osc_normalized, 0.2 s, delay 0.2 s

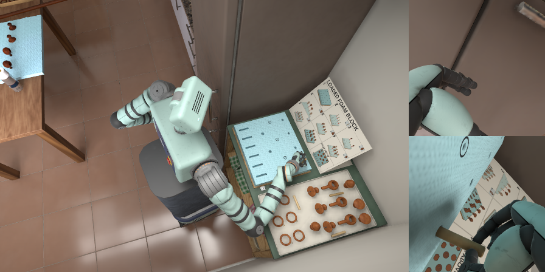R 559 -278 923, 80 -35 -49, 42 91 3, 2, tips 15 27 90, 15 48 92, 6 37 55. L 83 384 692, 17 29 -94, -98 8 -16, 81, tips 13 10 103, 18 -89 104, 3 -90 105. Base. Camera -73 -481 2216, 15 39 -91, 90 -43 -3

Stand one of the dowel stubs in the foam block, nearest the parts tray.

[0.000, 0.000, 0.000, 0.000, 0.000, 0.000, 0.82, 0.001, -0.013, 0.001, -0.001, 0.015, 0.002, 0.000, 0.000, 0.000, 0.000, 0.000, 0.000, 0.000, 0.000, 0.000, -1.00, 0.000, 0.000, 0.000, 0.000, 0.000, 0.000, 0.000, 0.000, 0.000, 0.000, 0.000, 0.000]
